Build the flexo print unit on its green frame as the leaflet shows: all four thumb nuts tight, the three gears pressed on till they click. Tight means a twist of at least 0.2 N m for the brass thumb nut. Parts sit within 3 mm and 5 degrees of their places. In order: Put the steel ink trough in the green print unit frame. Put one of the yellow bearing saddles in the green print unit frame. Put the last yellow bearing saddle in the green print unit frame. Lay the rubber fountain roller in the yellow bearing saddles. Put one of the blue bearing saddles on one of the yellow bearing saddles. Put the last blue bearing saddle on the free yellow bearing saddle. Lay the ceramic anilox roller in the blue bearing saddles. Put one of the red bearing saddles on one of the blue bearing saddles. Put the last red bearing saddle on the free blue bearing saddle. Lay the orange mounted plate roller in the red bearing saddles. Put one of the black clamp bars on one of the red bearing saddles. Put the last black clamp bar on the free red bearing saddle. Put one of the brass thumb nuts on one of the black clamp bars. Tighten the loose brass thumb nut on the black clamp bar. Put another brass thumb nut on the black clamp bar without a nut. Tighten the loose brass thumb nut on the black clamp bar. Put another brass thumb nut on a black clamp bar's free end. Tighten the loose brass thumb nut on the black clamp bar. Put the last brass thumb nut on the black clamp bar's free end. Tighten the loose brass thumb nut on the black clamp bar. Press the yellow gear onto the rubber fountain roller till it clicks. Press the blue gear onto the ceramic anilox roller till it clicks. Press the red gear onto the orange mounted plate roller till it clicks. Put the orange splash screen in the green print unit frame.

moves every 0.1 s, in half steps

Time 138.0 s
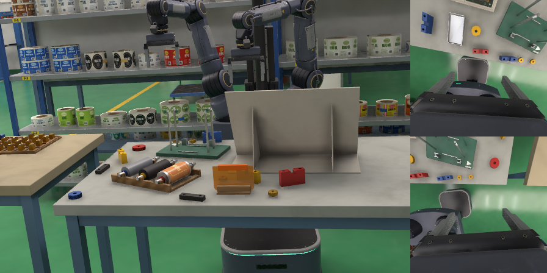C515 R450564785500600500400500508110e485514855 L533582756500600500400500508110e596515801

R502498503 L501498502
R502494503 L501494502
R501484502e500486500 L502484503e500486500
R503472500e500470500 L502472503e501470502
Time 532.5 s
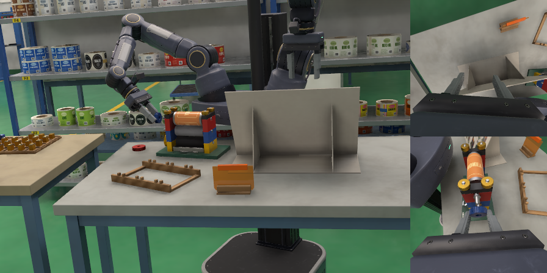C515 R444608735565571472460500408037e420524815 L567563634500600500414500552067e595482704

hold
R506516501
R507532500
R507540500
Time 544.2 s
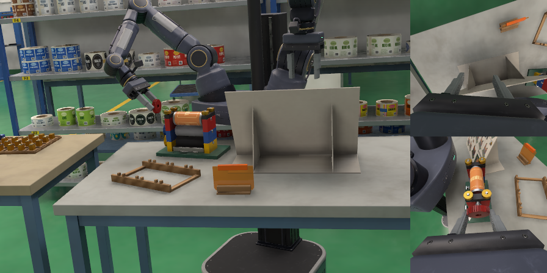C515 R444596735565570472461500408049e429506808 L567563634500600500414500552067e595482705

hold
hold
R504516502
R507532500
R509540499
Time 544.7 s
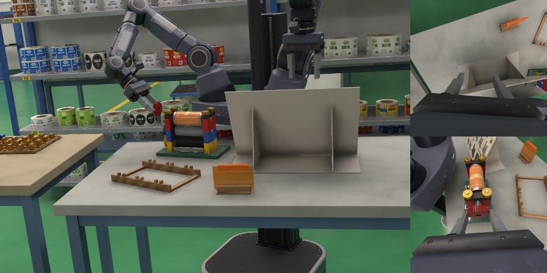C515 R445600734566570472461500408049e426508807 L567563634500600500414500552067e595482705

R509538499500500503500
R512532496
R512524496
R509512499
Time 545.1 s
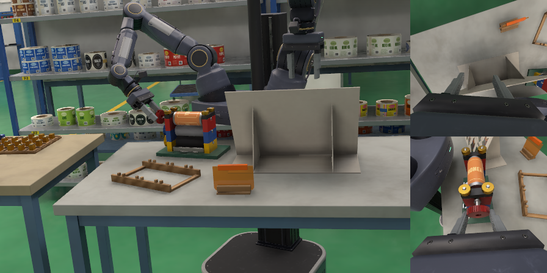C515 R447607733565571472461500408049e423513806 L567563634500600500414500552067e595482705

hold
hold
hold
R504498499
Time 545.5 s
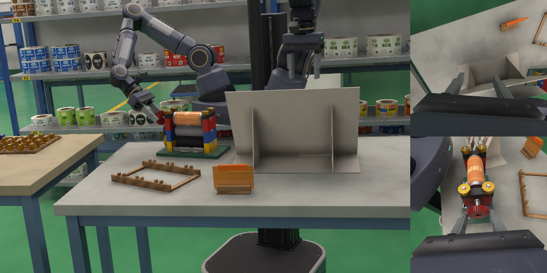C515 R448608733565571472461500408049e423513806 L567563634500600500414500552067e595482705

R508498497
R510498497
R512500496
R512500496
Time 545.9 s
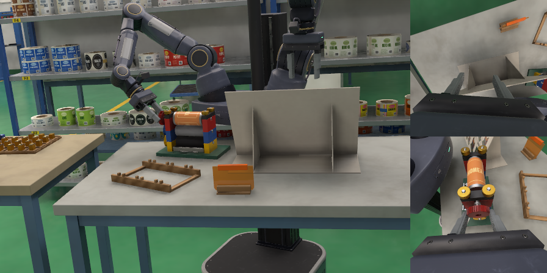C515 R450608732565571472461500408049e423513805 L567563634500600500414500552067e595482705

R512498496
R512498496
R512498496499498498500
R512498496
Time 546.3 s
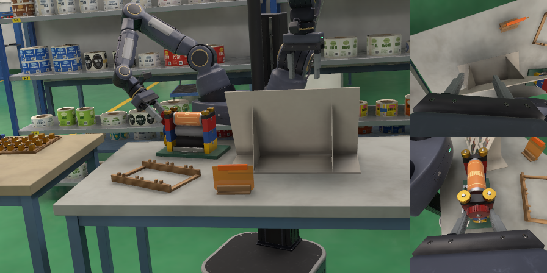C515 R452608731565570472462500408049e422513804 L567563634500600500414500552067e595482705

R512498496500500500500
R510498497
hold
R503498500
hold
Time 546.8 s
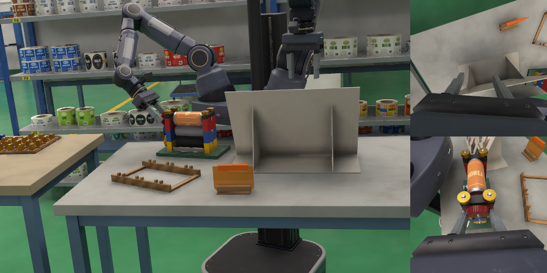C515 R452608731565571473461500408049e422513804 L567563634500600500414500552067e595482705

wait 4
R500498500
hold
hold
R500498500500500500514
R500498500500500500509
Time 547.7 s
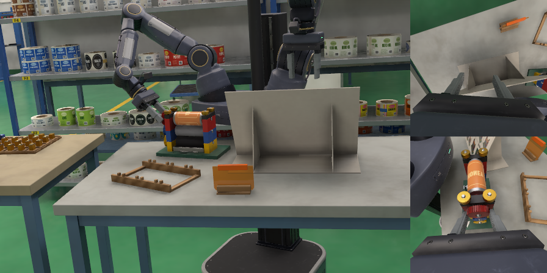C515 R452608731565571473461500408049e422513804 L567563634500600500414500552067e595482705

hold
hold
hold
hold
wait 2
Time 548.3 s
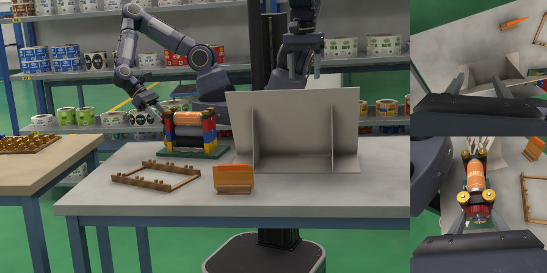C515 R452608731565571473461500408058e422513804 L567563634500600500414500552067e595482705

R483478510500502500512 L479518495500514500462
R463458517500506503500 L455538485500528500500
R455454510504522509500 L432558477500540500500
R454456498509540516500 L417570473500550500500
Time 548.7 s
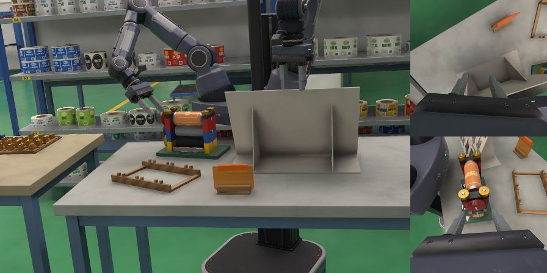C515 R444600733558574467451500413068e428506807 L556572631500600500428500570041e590484698

R453456492514550519500 L407578470500556500500
R453456492517554520500 L406580469498558501500
R451456493517556517500 L408578468498556501500
R450454496519558516500 L407578470498556501500
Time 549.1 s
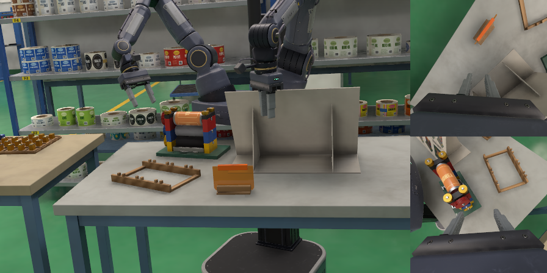C515 R433591731531586459420500440070e445491806 L536590624500600501464500593029e579494681

R450454496520556515500 L407578470498556501500
R453454497522556514500 L407576470498556501500
R453454499524556510500 L416570472498550501500
R454454501525558507500 L428560475498544501500
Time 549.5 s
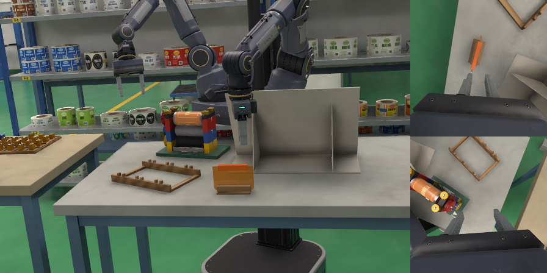C515 R423581730507594466403500478070e458483802 L517606618500600501502499600029e565508669

R455452503525558504500 L446544482498534501500
R455452503526558501500 L465528488498522501500
R458454503528556497500 L484512494498512501500
R458454503526558496500 L494504499
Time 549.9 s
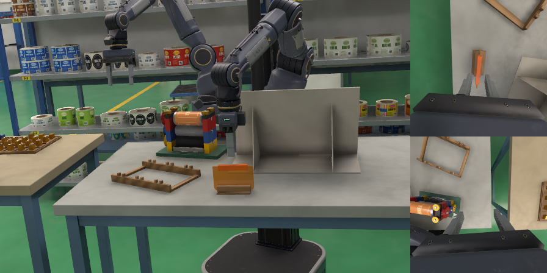C515 R413571731497599485402500520070e457483800 L510612615500600500517500599029e559516665

R465458503523552494500
R472464503520544493500
R480472502515534494500
R486480500509524496500
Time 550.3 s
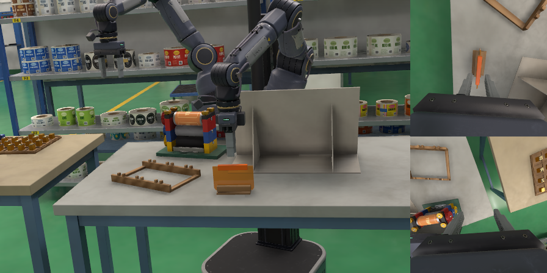C515 R407564731499600499412500548070e449486796 L509612615500600500517500599029e559516665

R494488502503512498500
R501496502502504499500
hold
hold
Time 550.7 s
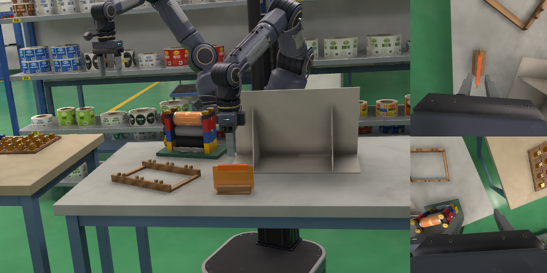C515 R406563731500600500414500551070e448487795 L510612615500600500517500599029e559516665

hold
hold
L503498500
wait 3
L501524502500500500496
L501546502
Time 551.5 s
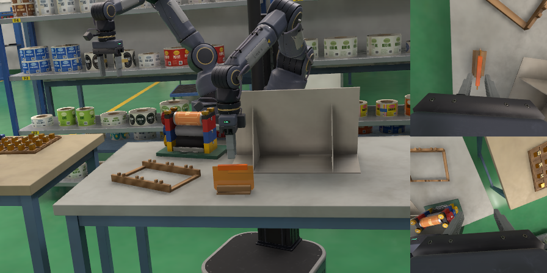C515 R406563731500600500414500551070e448487795 L510615615500600500517500599029e559517664

L503552500
L502538499500500500506
L501520502
hold
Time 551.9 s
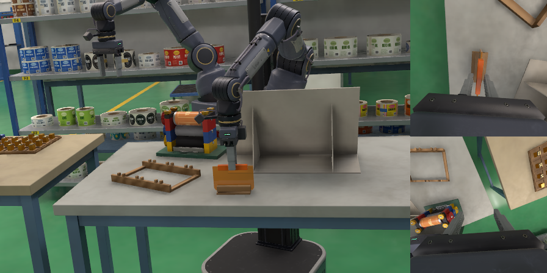C515 R406563731500600500414500551070e448487795 L510622615500600500517500599025e557522662

hold
L501498502500500500476
L501500502
hold
hold
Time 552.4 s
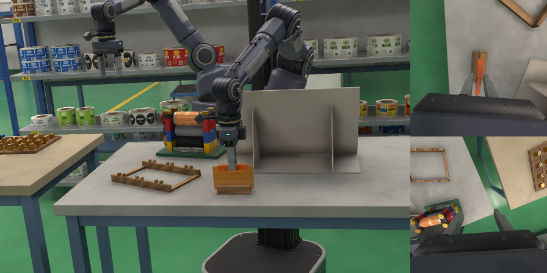C515 R406563731500600500414500551070e448487795 L510622615500600500517500599015e557522662

hold
hold
hold
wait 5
L503470500
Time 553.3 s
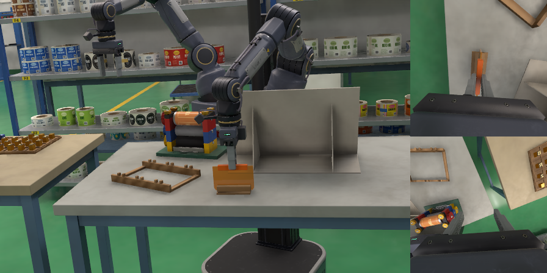C515 R406563731500600500414500551070e448487795 L510622615501600500517500599011e557522662

L503438500
L501406502
L500390503
L500376503
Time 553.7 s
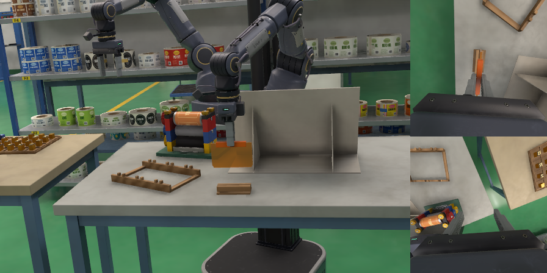C515 R406563731500600500414500551070e448487795 L509601615500600500517500599011e560513666

L499376508
L487378524
L472390547500502500500
L452422574500504500500
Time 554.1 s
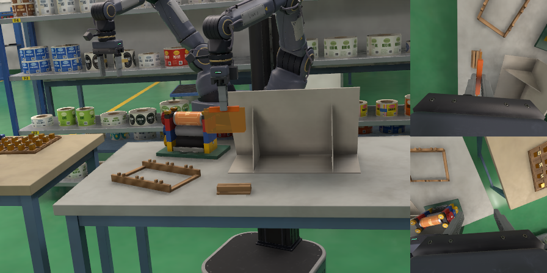C515 R406563731500600500414500551070e448487795 L505577622500600500518500598011e561503674

L440456595500506500500
L433480605500506500500
L430492609501506502500
L434498611501508502500
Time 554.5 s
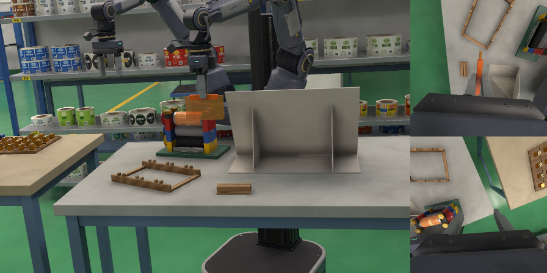C515 R406563731500600500414500551070e448487795 L490573644500600500522500597011e557496682

L443500612500508500500
L447498619500506500500
L457498622502506499500
L468498624501508502500
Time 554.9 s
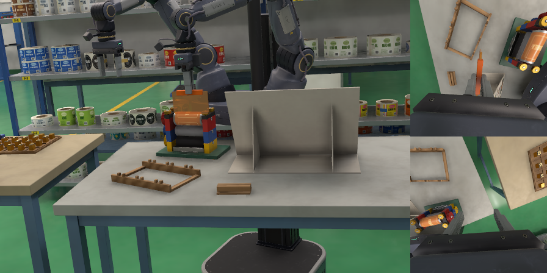C515 R406563731500600500414500551070e448487795 L479573670500600500527500596011e552492690

L479498626501508502500
L491498627500506500500
L499498629500506500500
L507498626500508500500
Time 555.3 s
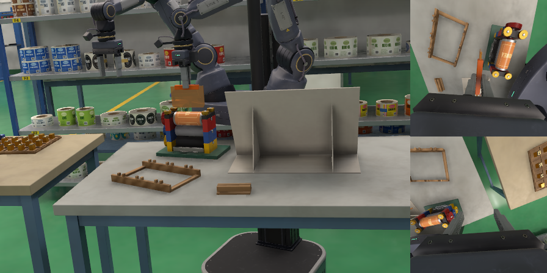C515 R406563731500600500414500551070e448487795 L477573698500600499532501595011e551488699

L515498627502508499500
L517500626503506500500
L518504625501506502500
L516530614500506500500
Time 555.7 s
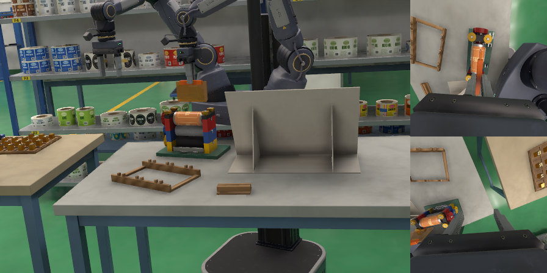C515 R406563731500600500414500551070e448487795 L480574724499600500537500593011e551484707

L514560591500504500500
L510596555
L504614519
L503612500
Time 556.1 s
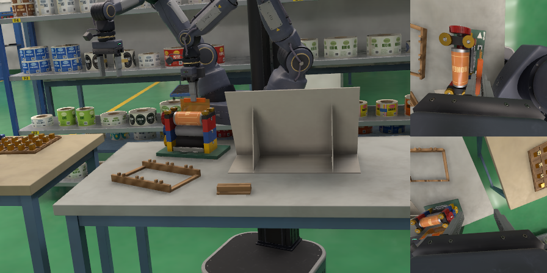C515 R406563731500600500414500551070e448487795 L481596734500600500538500592011e540487712

L503596498500502500500
L503572500
R504498502 L503548500
L503524500
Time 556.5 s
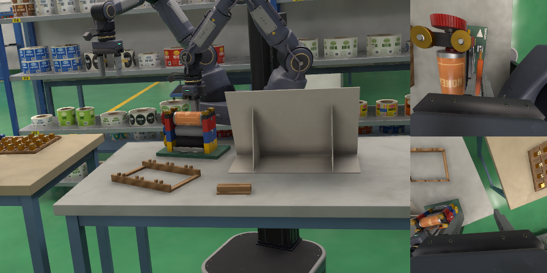C515 R406563731500600500414500551070e448487795 L481610734501600500539500592011e529493712

hold
hold
hold
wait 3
L503502500e499504491
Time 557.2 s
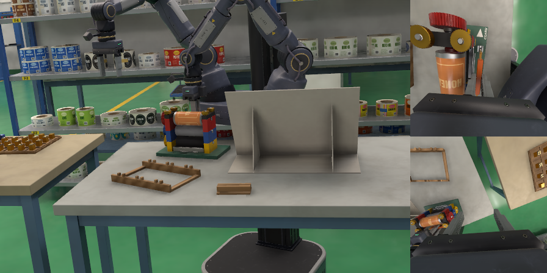C515 R406563731500600500414500551070e448487795 L481610734500600500539500592011e529494712

L503506500
L504508502
L504508502
L503510500
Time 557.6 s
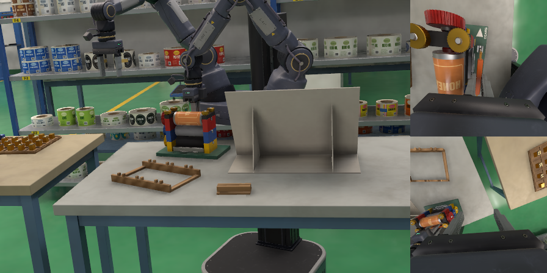C515 R406563731500600500414500551070e448487795 L481613734500600500539500592011e528495711

L503510500
L503510500
L503510500
L503510500
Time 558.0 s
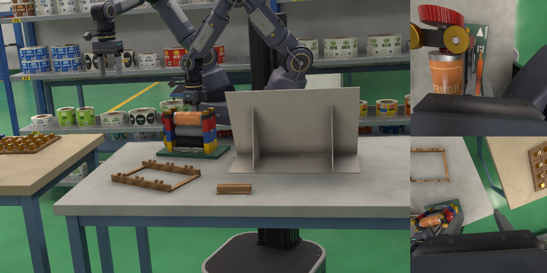C515 R406563731500600500414500551070e448487795 L481615734500600500539500592011e526496712

L501510502
L503510500
L503510500
L503510500
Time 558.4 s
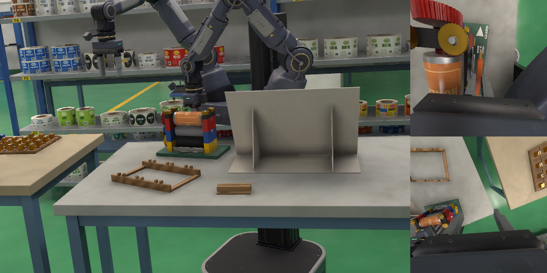C515 R406563731500600500414500551070e448487795 L481618734500600500539500592011e525497712

L503510500
L503510500
L503508500
L503504500
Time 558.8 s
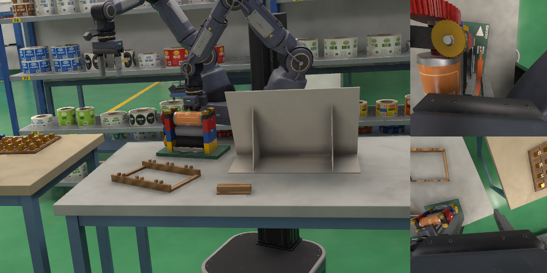C515 R406563731500600500414500551070e448487795 L481620734500600500539500592011e523498712

hold
hold
L503498500
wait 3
L503498500500500500515
L503500500500500500512
hold
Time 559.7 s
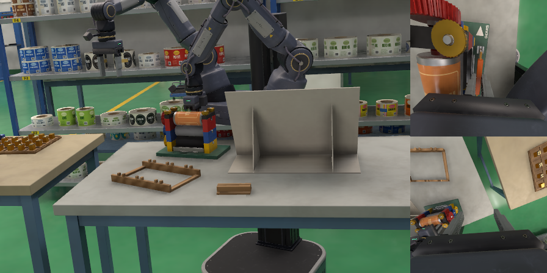C515 R406563731500600500414500551070e448487795 L481620734500600500539500592012e523498712

hold
hold
hold
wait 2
L502470503
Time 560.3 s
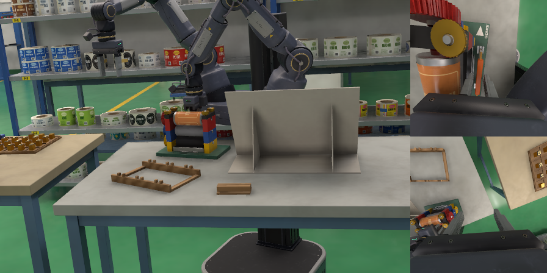C515 R406563731500600500414500551070e448487795 L482619734501600500539500592023e523498712

L503436505
L508406514
L512386523
L514376529
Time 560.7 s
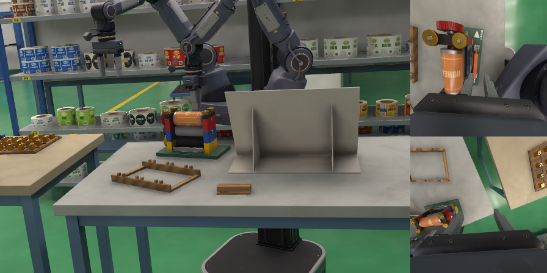C515 R406563731500600500414500551070e448487795 L483598738500600500539500592023e535490712

L515382528
L513392525
L511410522500500500537
L509436516
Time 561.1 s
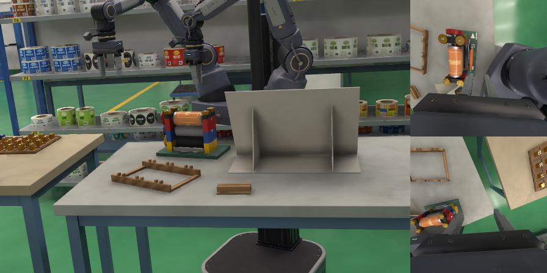C515 R406563731500600500414500551070e448487795 L485576743500600500539500592023e548483714

L508462511
L505482506
hold
hold
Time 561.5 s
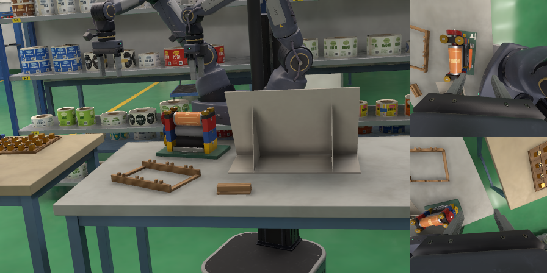C515 R406563731500600500414500551070e448487795 L485573744500600500539500592060e551482715

hold
L503498500
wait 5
L504500499
hold
hold
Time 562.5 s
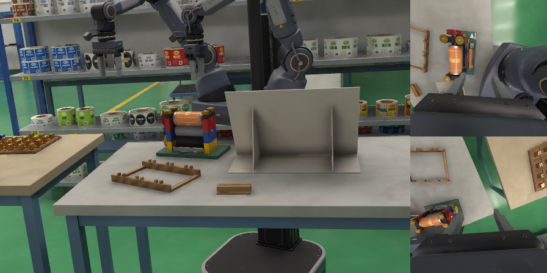C515 R406563731500600500414500551070e448487795 L486573743500600500539500592060e551482715

hold
hold
hold
hold
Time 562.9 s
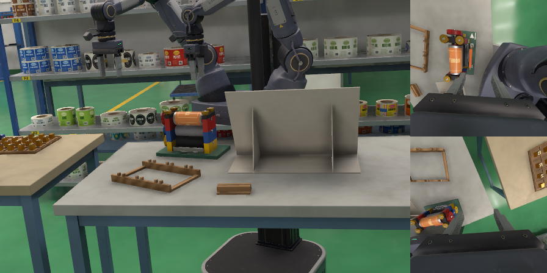C515 R406563731500600500414500551070e448487795 L486573743500600500539500592060e551482715

hold
hold
hold
hold
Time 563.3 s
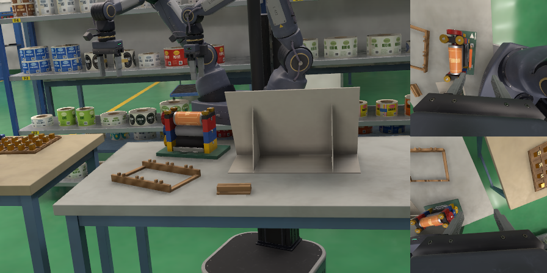C515 R406563731500600500414500551070e448487795 L486573743500600500539500592060e551482715

done
